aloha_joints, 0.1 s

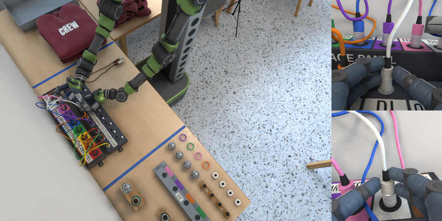R joints -20 27 37 133 -29 -43, 768 17 877, 99 0 -14, 0 -100 -2, 10, tips 0 -15 143, 12 9 146, -12 15 146. L joints -5 13 46 123 -44 -44, 695 120 827, 100 0 -4, 0 -100 -4, 8, tips 0 14 144, 12 -10 147, -12 -12 146. Torso joints 664. Base. Camera 697 696 2020, -29 -22 -93, -77 63 9
[-0.080, 0.223, 0.803, 2.149, -0.759, -0.776, 0.06, 0.000, 0.014, 0.144, 0.012, -0.010, 0.147, -0.012, -0.012, 0.146, -0.342, 0.470, 0.649, 2.322, -0.502, -0.744, 0.08, 0.000, -0.015, 0.143, 0.012, 0.009, 0.146, -0.012, 0.015, 0.146, 0.664, 0.000, 0.000, 0.000]

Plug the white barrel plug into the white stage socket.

[-0.079, 0.216, 0.818, 2.136, -0.753, -0.760, 0.08, 0.000, 0.016, 0.144, 0.012, -0.012, 0.147, -0.012, -0.014, 0.146, -0.343, 0.458, 0.671, 2.311, -0.494, -0.727, 0.15, 0.000, -0.022, 0.145, 0.012, 0.020, 0.146, -0.012, 0.020, 0.147, 0.664, 0.000, 0.000, 0.000]
